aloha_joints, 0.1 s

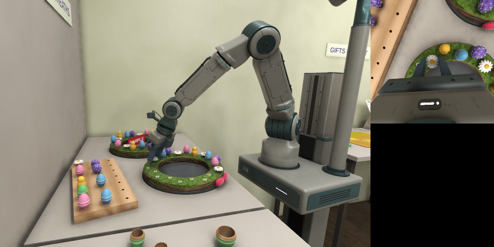R joints -27 35 -46 115 22 22 24, 562 -144 61, 24 -32 -91, -79 -61 0, 33. Torso joints 465. Base. Camera 753 641 358, -37 -91 -19, -93 37 3
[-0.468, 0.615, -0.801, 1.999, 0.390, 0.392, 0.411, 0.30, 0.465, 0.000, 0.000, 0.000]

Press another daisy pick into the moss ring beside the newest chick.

[-0.466, 0.616, -0.798, 1.999, 0.391, 0.391, 0.409, 0.19, 0.465, 0.000, 0.000, 0.000]
